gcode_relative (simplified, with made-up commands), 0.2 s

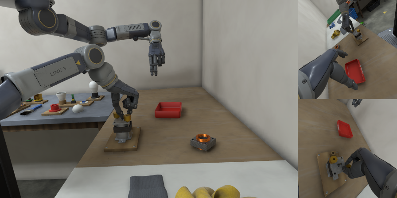R 407 185 100, 0 -1 -100, 51 86 -1, 0, tips 20 39 122, 16 58 124, 7 44 67, -10 41 59, -21 40 53. L 417 526 207, 0 0 -100, -28 96 0, 96, tips 15 12 123, 24 -105 124, 6 -106 125, -10 -40 66, -21 -39 60. Base. Camera 691 -390 326, -31 91 -26, 95 30 -6

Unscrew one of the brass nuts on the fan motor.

T1 G91 G1 X0.2 Y-1.1 Z0.7 A-0.1 B0.1 C22.1 S0.0
T1 M100 (thumb) 3.2 0.8 -0.4
T1 M100 (middle) 0.0 0.0 -1.4
T1 M100 (ring) 0.0 0.6 -1.3
T1 M100 (little) 0.0 1.2 -0.9
T2 G91 G1 X-0.4 Y0.2 Z0.0
